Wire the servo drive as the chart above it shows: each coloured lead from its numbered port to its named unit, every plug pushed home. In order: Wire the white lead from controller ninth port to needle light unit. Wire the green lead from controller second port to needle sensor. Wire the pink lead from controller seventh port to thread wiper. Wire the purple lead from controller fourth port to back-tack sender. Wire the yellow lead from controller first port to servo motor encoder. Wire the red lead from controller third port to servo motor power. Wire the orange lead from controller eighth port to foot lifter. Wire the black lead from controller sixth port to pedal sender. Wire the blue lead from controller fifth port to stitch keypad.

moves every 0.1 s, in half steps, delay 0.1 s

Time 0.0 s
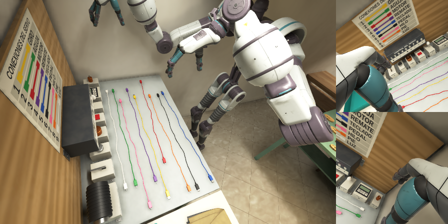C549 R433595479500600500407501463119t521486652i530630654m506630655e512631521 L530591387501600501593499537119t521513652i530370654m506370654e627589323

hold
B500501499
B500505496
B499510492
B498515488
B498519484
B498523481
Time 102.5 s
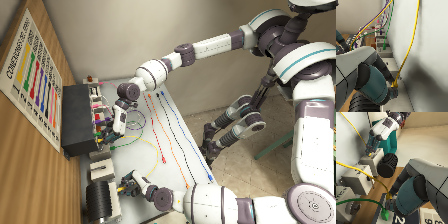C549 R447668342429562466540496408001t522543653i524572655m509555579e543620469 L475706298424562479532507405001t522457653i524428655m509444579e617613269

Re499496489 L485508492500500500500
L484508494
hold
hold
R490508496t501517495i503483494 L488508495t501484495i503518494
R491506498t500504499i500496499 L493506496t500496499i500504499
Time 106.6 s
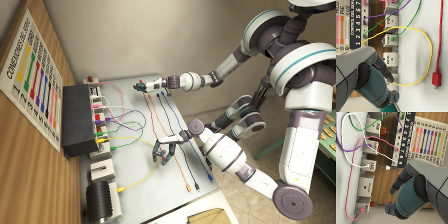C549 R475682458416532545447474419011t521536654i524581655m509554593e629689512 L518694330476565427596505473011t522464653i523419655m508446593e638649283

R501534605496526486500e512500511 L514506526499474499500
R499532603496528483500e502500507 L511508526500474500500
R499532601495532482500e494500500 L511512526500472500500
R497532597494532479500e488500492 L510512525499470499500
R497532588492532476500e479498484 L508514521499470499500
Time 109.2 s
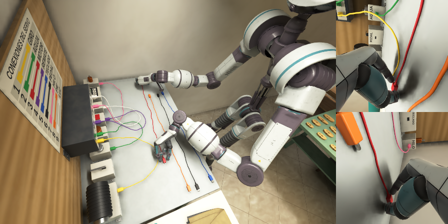C549 R475714507474565572405497468011t521536654i523581655m509554593e622689506 L526715342520564426596503529011t521464653i523419655m508446593e628676317

R500502500t501500500
hold
Rt502503500i501497500 Li500503500
Rt501506500i501493500 Lt501497501i501506500
hold
Rt501506500i501492500 Lt501496500i501507499
Rt501505500i501492500 Lt501494500i501507500
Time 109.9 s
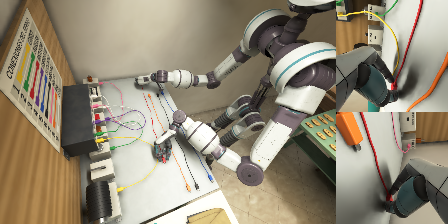C549 R475714507474565572405497468005t521540654i523577656m509554593e622689506 L526715342520564426596503528008t520463653i523422655m508446593e628676317

R501502501500500500500t500505500i501491499 Lt501494500i501507500
Rt500503499i501493498 Lt501495500i501507500
Rt501507497i502489496m500500497 Lt501497499i501506498
R499504501t502512496i503485495m500499496 Lt501493497i502510496m500500497
Rt502513496 Lt502489496i503514495m500501496
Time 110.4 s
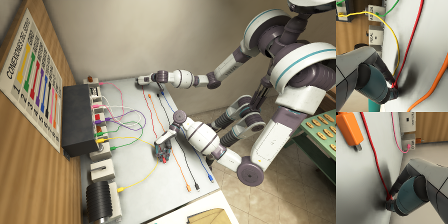C549 R475714507473565571405496468002t521542654i524574656m509554592e623689506 L526715342520564426596503528002t521459654i524426657m508446593e628676317

R500502500m500500496 L500502500
R501496499m500500496 L499496501t501489497i502514496m500500496
R501486496i502485495m500500496 L499486504m500500496
R501466490m500500496 L496466507500502500500m500500496e487492494
R502444483500496500500t502509498i501489497m500500496 L495448512500504500500t502492498i502510497m500500496e482488490
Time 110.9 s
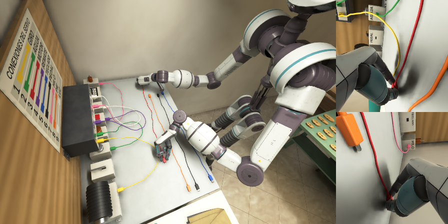C549 R476713507474565572405497468000t521543653i524573656m509553586e623689506 L526714343520564426596503528001t521458653i524427656m508446587e628676317

R505430470500488500500t501506499i501493498m500500496 L495440512500510500500t501495499i501507498m500500496e485484481
R509424460500480497500m500501498 L494436510501518499500
R508416449500472497500t501508498i501492498m500502499 L493434505500526500500t501494499m500499498
R506414436500466500500t502510497i501491497m500502499 L494436498500530500500
R504424423500466500500t502511497i502490497 L495446488500532500500t501492498i501508498m500499499
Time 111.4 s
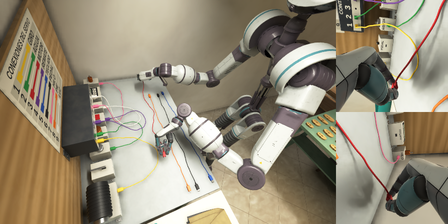C549 R476695498465565567410497456002t521541654i524573656m509554581e621687511 L523698345510565424599503516002t521459653i524427656m508446582e625672311

R502434413500466500500t502511497i502489497m500501498 L492454479500530500500t502490497i502509497m500499498
R499442408499468499500t502512496i502487496 L490464472500528500500t502489497i502510497
R497446404499470499500t502514496i502486496 L491470468501528499500t502488497i502512496
R495452400499470499500 L491474465501528499500i502513496
R495460397499470499500t502513496 L490478459500526500500m500500499e527432428
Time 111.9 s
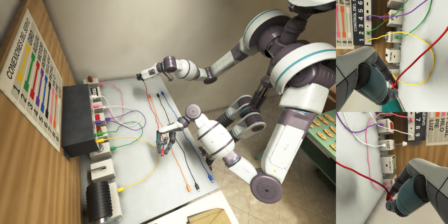C549 R476678475447565554427497432002t521542653i524573656m509556579e614684515 L520686340490564424599503489002t521458653i525427656m508444579e630661295

R494466396499472499500 L489484455501526501500t502488496
R492466394499472501500 L487486454503526500500
R491472393499472501500t503511497i502488496 L489490453501524499500
R491476393499472499500t503512497i502487496 L487494451500524500500
R488478393499472499500i502486495 L485498447501526501500
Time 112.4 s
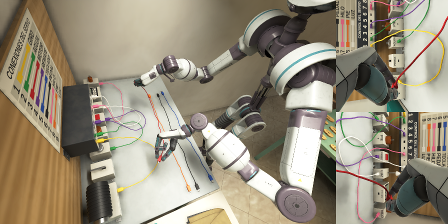C549 R474669447435565539446497416002t521542653i524573656m509556579e602680510 L517682329473564429594503467001t521458653i525428656m509444579e637643278

R488482393499472499500t502513496 L487502446503526500500
R486484392499472499500 L485502444503524500500
R485484390500472500500e444468479 L484506443503526500500
R482488393499472501500e436458491 L482510442500526500500
R481492395497470500500e436456491 L481512440500526500500
